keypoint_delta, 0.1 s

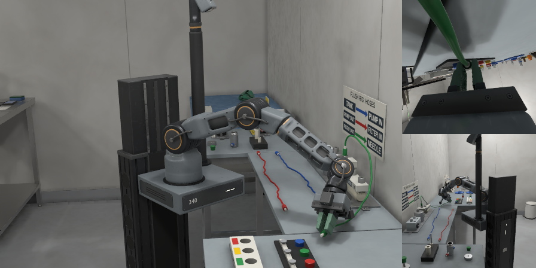R 335 622 1373, -38 70 -61, 79 -10 -61, 14. Base. Camera 665, -1 23 97, 100 4 0

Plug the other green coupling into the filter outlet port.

R489475519539507483515504501 B500500500
